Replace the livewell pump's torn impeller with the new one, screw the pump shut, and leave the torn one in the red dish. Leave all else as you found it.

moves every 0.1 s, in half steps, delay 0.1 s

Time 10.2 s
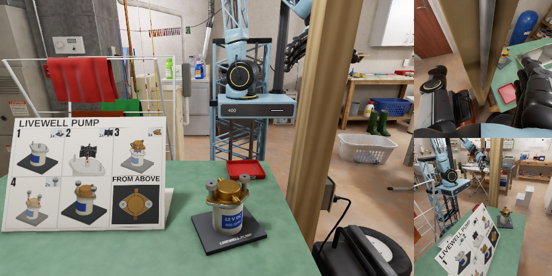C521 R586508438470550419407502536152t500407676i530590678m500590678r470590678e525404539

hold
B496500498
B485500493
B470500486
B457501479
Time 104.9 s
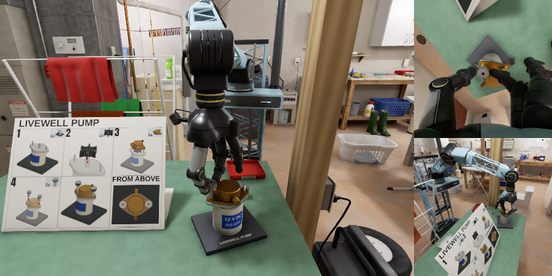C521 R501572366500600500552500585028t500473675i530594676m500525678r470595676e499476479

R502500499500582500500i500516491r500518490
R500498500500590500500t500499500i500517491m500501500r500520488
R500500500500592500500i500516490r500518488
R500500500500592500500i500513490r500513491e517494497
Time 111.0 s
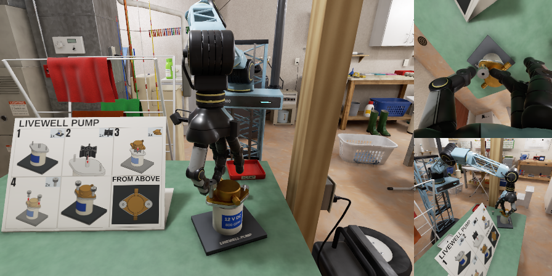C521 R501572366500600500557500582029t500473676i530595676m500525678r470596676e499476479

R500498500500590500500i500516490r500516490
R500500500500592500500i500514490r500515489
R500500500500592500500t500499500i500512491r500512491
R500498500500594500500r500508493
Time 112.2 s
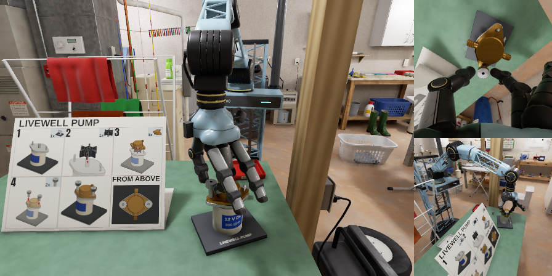C521 R501572366500600500552500415032t500471676i530624657m500526678r470625657e514470476

R500500500500594500500e516498496
R500500500500594500500
R498500501500594500500
R500498500500594500500
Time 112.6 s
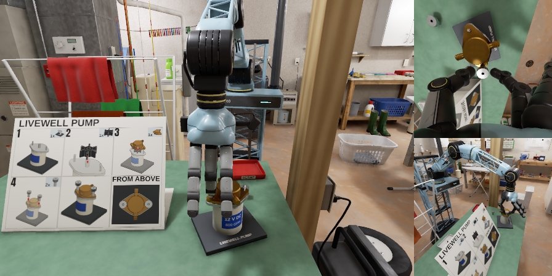C521 R501572366500600500487500401032t500471676i530625657m500526678r470625657e518470476

R502500499499594498500
R500500500499594498500
R501500502502594499500
R503500501502594499500
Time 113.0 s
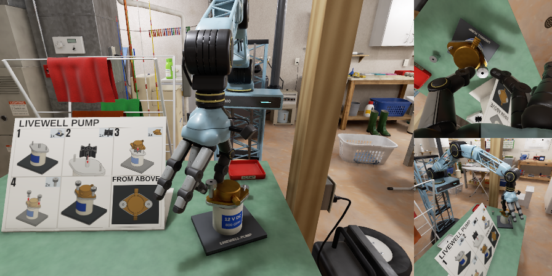C521 R501572366500600500428500431032t500471676i530625657m500526678r470625657e522469475

R500500500500594500500t500503500m500497500
R498500501500594500500t500504500m500496500
R500500500500578500500t500504500m500496500
R502500499500548500500t500504500m500496500
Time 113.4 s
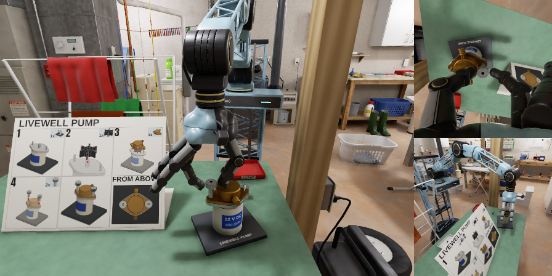C521 R501572366501600500400501499027t500474676i530625657m500524678r470625657e528469473

R500500500500506500500t500501500i500500501m500498500
R500498500500458500500t500503499i500496503m500494498r500496504
R500500500500424500500t500505498i500493506m500489496r500493506
R500500500498410501500t500506498i500493506m500488496r500493506
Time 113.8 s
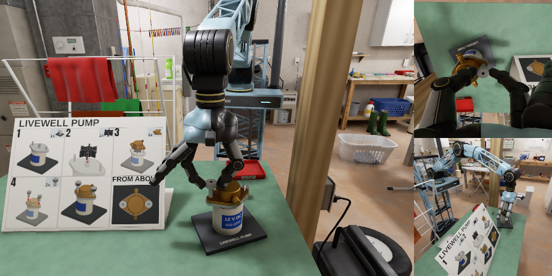C521 R501572366501600500400501493023t500476675i530622659m500522678r470623658e527470474

R500500500498410501500t500507498i500492506m500487496r500492506
R500498500501412502500i500492506m500488496r500492506
R500500500501412502500t500507498i500492505r500492506
R500500500500412500500i500492505r500492505
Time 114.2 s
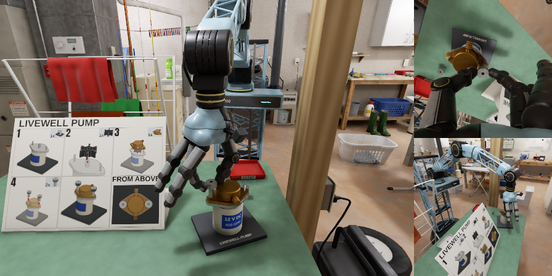C521 R501572366500600500424500435021t500476675i530613666m500521677r470613666e523469474

R499498503500412500500i500492505r500492505
R498500501500412500500i500492505r500492505
R500498500500412500500i500492505r500492505
R498498501500412500500i500491504r500494503
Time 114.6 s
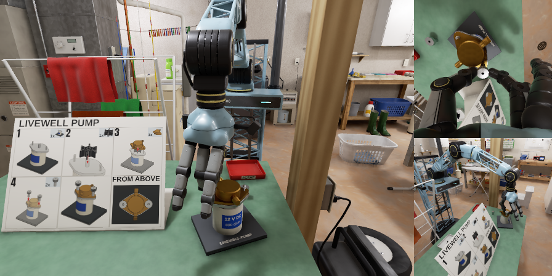C521 R501572366500600500470500405021t500476675i530604671m500521677r470605672e520469475

R498498501500412500500
R500500500500412500500i500495502
R500498500500412500500r500497501
R500498500500412500500
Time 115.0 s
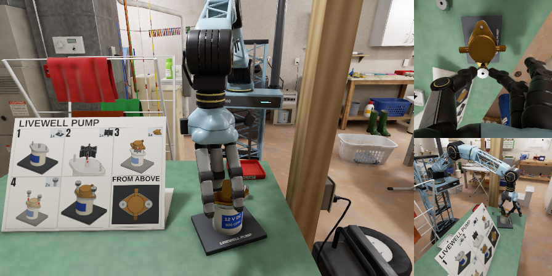C521 R501572366500600500533500405021t500476675i530595675m500521677r470599675e515470476

R498498501500428500500r500497501
R500500500500460500500
R500500500
hold
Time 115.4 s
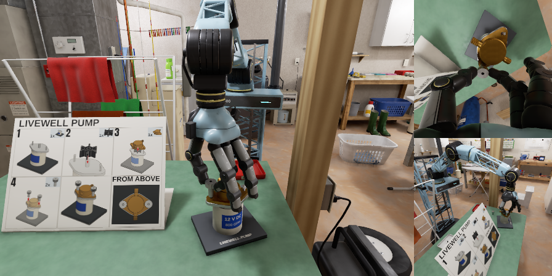C521 R501572366500600500574500433021t500476675i530594676m500521677r470595676e512471477

hold
R500496500
R500492500
R501490502
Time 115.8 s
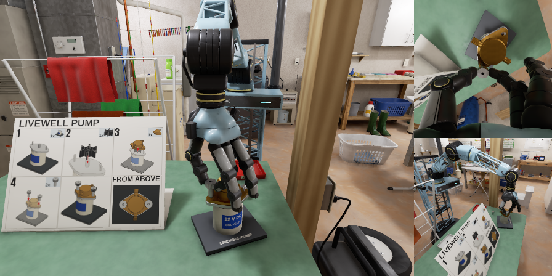C521 R501571365500600500573500432021t500476675i530594676m500521677r470595676e512471477

R501490502
R500488500
R500488500
R498488501
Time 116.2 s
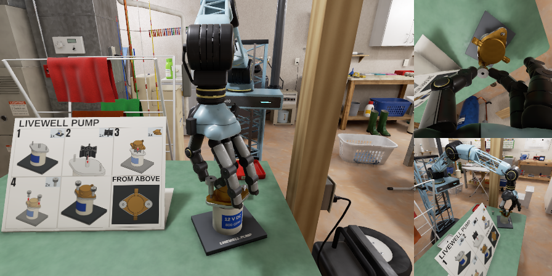C521 R501569366500600500573500432021t500476675i530594676m500521677r470595676e512470477

R498488501
R500490500
hold
hold
